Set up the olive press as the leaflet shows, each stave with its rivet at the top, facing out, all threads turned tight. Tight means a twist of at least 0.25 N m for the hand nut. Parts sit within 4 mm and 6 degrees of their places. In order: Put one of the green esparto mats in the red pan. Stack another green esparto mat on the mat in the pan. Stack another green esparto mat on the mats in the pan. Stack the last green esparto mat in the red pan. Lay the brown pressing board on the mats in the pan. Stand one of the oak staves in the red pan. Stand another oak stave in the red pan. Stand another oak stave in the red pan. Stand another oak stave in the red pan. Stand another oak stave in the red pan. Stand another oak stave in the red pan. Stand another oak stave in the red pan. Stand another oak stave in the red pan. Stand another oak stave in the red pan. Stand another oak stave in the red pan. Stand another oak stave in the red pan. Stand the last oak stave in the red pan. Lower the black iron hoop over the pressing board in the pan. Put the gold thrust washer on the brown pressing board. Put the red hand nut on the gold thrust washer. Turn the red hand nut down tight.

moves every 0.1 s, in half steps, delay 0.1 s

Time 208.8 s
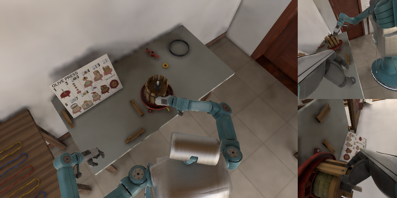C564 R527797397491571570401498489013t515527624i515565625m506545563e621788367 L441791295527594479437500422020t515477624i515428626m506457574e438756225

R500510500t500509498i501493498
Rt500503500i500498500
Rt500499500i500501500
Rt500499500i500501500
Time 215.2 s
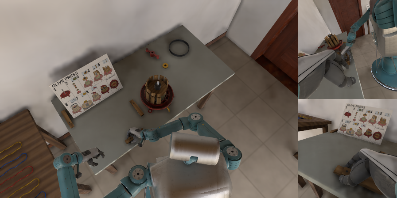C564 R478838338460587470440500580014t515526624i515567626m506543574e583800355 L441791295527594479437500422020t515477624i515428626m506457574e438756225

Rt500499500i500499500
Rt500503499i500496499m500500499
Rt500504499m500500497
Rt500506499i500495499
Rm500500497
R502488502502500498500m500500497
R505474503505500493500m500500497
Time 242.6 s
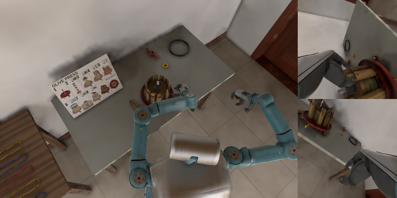C564 R647791387499600500456500590019t515523624i515571626m506544574e690763304 L552788401443578527456500410021t515478624i515428625m506457571e497751345

L438488419490514484500m500500503e390472484
L420494429489514484500e379494478
L407504444486512482500e371514470
L399512458486512482500e369534460
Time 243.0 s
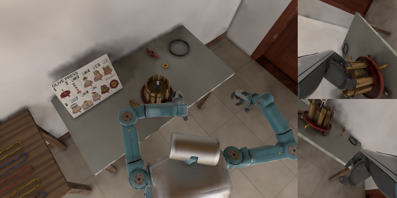C564 R647791387499600500456500590019t515523624i515571626m506544574e689763304 L540785385456585528447501415030t515485624i515422625m506457574e472748340

L396518472487514484500e371550449
L392524483487514484500
L393532498487514484500
L395536507487514484500
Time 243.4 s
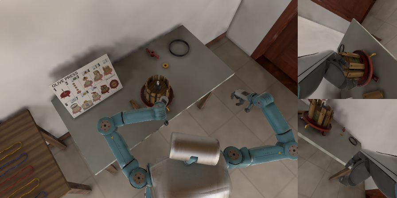C564 R647791387499600500456500590019t515523624i515571626m506544574e690763304 L518790379469592524439500421031t515485624i515422625m506457574e446759327

L399542517487514484500
L405548526487512484500
L414556536485512487500
L421560545485514487500
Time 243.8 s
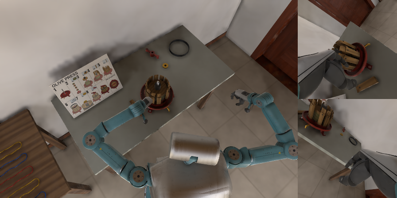C564 R647791387499600500456500590019t515523624i515571626m506544574e690763304 L501798382481596518432500427031t515485624i515422625m506457574e435766316

L432566555485514487500
L443570561487514486500e511528514
L457574566487514488500
L469572568487514488500
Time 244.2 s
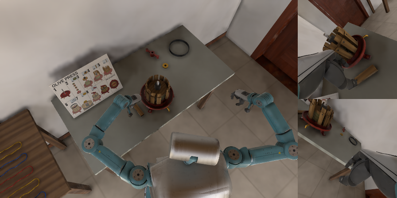C564 R647791387500600500456500590019t515523624i515571626m506544574e690763304 L486812392492599509425500434031t515485624i515422625m506457574e434773314

L481562557488512492500
L490546543491508496500
L497524523496504499500
hold
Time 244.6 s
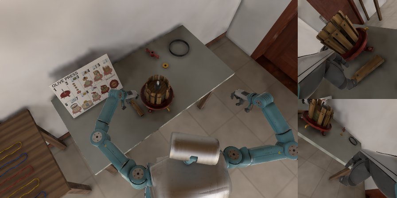C564 R647791387500600500456500590019t515523624i515571626m506544574e689763304 L482824404500600500419500441031t515485624i515422625m506457574e443779323

L498500500502500500500
hold
hold
L500514500t500499500i500501500
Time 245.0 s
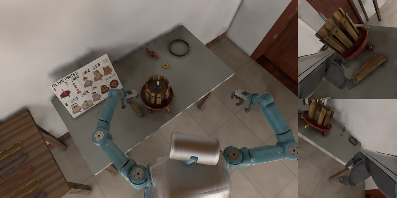C564 R647791387500600500456500590019t515523624i515571626m506544574e689763304 L482826405500600500419500441031t515485624i515422625m506457574e444780324

L500530500t500495500i500505500m500500499
L500548500t500498500i500502500m500500501
L500554500t500498500i500502500m499500500
L500544500t500494499i501505499m500500498
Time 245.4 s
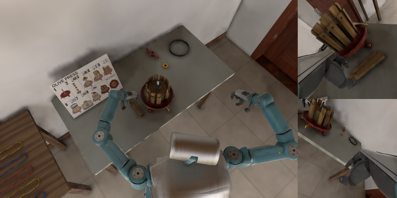C564 R647791387499600500456500590019t515523624i515571626m506544574e690763304 L482831405500600500419500441026t515482624i515425626m506457574e444782324

L500528500t500499500i500502500m500499500
Lt500496500i500505500m500500499
L500504500t500502500i500498500m500500501
Li500498500m500500501
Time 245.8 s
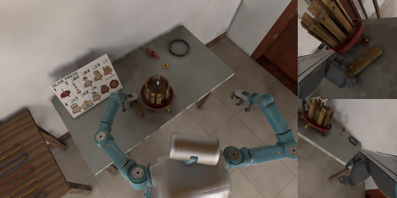C564 R647791387499600500456500590019t515523624i515571626m506544574e690763304 L482838405500600500419500441021t516479624i515429625m506456573e445786324

Lt500497500i500504500
Li500504500
Li500505500
Lt500496500i500505500
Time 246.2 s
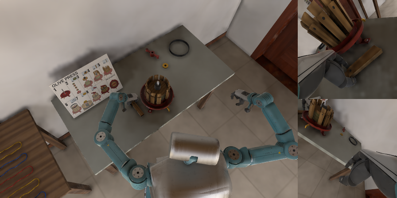C564 R647791387499600500456500590019t515523624i515571626m506544574e690763304 L482838405500600500419500441019t516477624i516430625m506456574e445786324

hold
Lt499497500i499505500
Lt500501500i500501499
Lt500497499i501505498m500500499
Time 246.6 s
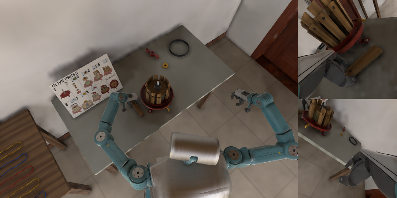C564 R647791387499600500456500590019t515523624i515571626m506544574e690763304 L482838405500600500419500441014t516474624i515434626m506456574e445786324

Lt500496499m500500497
Lt500495499
L502492498i500503500m500500497
L504480497m500500497
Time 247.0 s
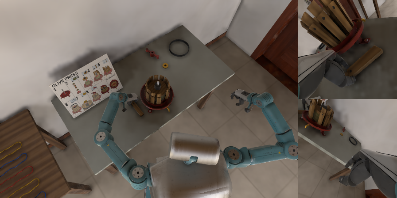C564 R647791387499600500456500590019t515523624i515571626m506544574e690763304 L482838405500600500419500441014t515475624i516435625m506456571e445786324

L505464493m500500497e489476494
L508452488i500505499m500500497
L513444483
L516444478
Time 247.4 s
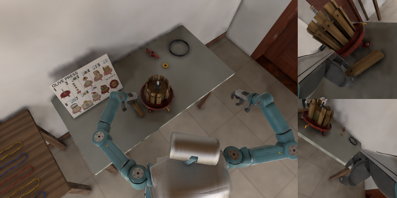C564 R647791387499600500456500590019t515523624i515571626m506544574e690762304 L483830403500600500419500441014t515474624i515435625m506456568e442781322

L519446474
L522452469
L522460469
L519472474
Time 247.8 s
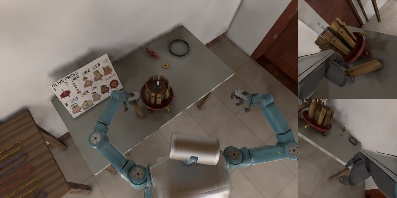C564 R647791387499600500456500590019t515523624i515571626m506544574e690763304 L487820398500600500419500441014t515474624i515435625m506456567e440777320

L513482483
hold
hold
hold
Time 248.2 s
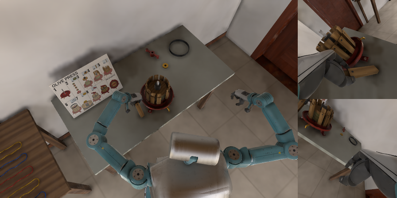C564 R647791387499600500456500590019t515523624i515571626m506544574e690763304 L489816394500600500419500441014t515474624i515435625m506456567e438776318

Lt501492498i501507498m500500498
L500498500t501491498i501508498
L500496500m500500497
L502490498i501508498m500499498
L504476491502500502500m500499498
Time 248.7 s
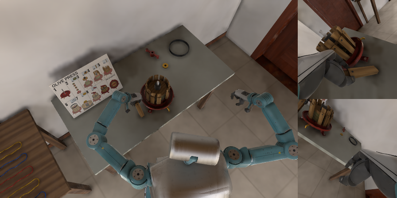C564 R647791387499600500456500590019t515523624i515571626m506544574e690763304 L489816394500600500419500441013t515474624i515435625m507456565e438776318

L508460480505500503500
L519446453512500508500e476470472
L532440428517500513500e467464458
L546440417519500514500e474464464
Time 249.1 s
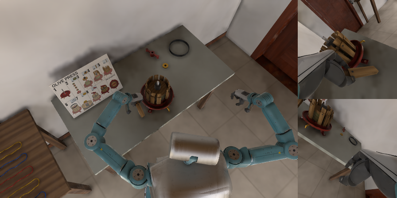C564 R647791387499600500456500590019t515523624i515571626m506544574e689762304 L492806388496600506419500441013t515474624i515435625m507455563e433770313

L557442421521500514500
L569442430521500514500
L580444441521500514500
L590448459519500514500
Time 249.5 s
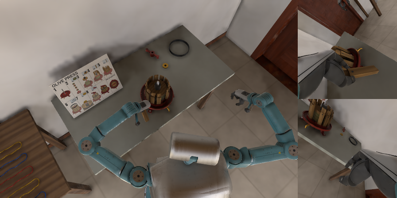C564 R647791387499600500456500590019t515523624i515571626m506544574e690762304 L503795374486597520419501441013t515474624i515435625m507455563e432765311

L598456480519500514500
L602466508521500514500e585452583
L601476532522500516500
L591488557522500516500
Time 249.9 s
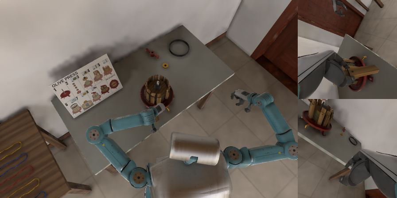C564 R647791387500600500456500590019t515523624i515571626m506544574e689763304 L525785371474590536419501441013t515474624i515435625m507455563e450754329

L579500574521500514500
L563512585521500514500
L545520589521500512500
L516526578516500509500e534514517
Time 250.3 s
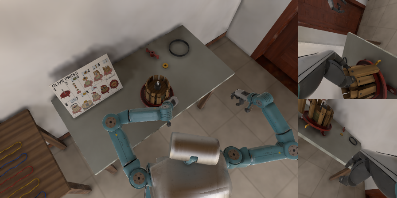C564 R647791387500600500456500590019t515523624i515571626m506544574e689763304 L539785385466581547420501441013t516474624i515435625m507455563e464752338

L493530563e505518505
L481526545504502501500e492518500
L482520530
L489512515
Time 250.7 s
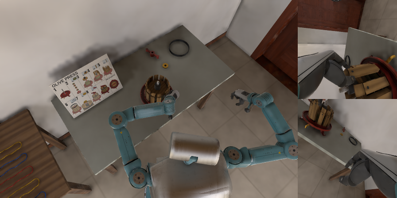C564 R647791387500600500456500590019t515523624i515571626m506544574e689763304 L540790398462576553419501441013t516474624i515435625m507455563e468755341

hold
L498500500
hold
hold
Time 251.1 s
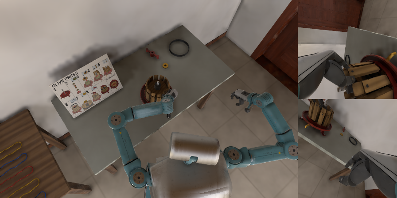C564 R647791387499600500456500590019t515523624i515571626m506544574e689763304 L538791400463576554419502441013t516474624i515435625m507455563e467757340

hold
L498502500500500502500
hold
L498506502502500502500
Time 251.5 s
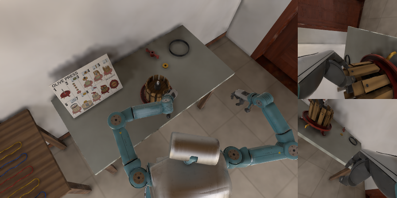C564 R647791387499600500456500590019t515523624i515571626m506544574e689763304 L538792401462575554419501441013t516474624i515435625m507455563e467757340

L498508502502500502500
L498510500500502502500
L498510500
L500512500
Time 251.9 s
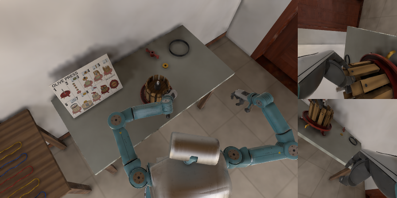C564 R647791387499600500456500590019t515523624i515571626m506544574e689763304 L538793401462574555419501442013t516474624i515435625m507455563e467757340

L500512500
L500512500
L500508500
hold
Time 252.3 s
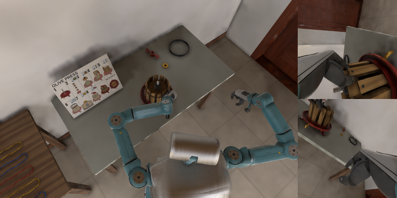C564 R647791387499600500456500590019t515523624i515571626m506544574e690763304 L537796401462574555419501442013t516474624i515435625m507455563e467759340

hold
hold
L500504500
L500508500
L500512500t499491499
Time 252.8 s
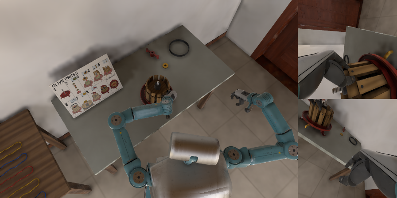C564 R647791387499600500456500590019t515523624i515571626m506544574e690763304 L538796401462574555419501442013t516474624i515435625m507455563e467759340

L500514500
L500514500
L500510500t500494499i501506499
L500506500t500498499i500502499
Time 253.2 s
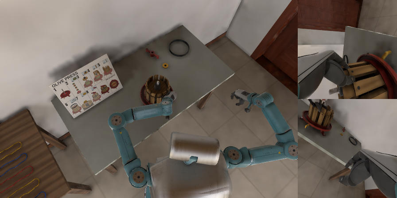C564 R647791387499600500456500590019t515523624i515571626m506544574e690763304 L538799401462574555419501442013t514474624i515435625m507455563e467761341

Lt500501500i500499500
Lt500501500i500499500
Lt500502500i500498500
Lt501503500i500498500
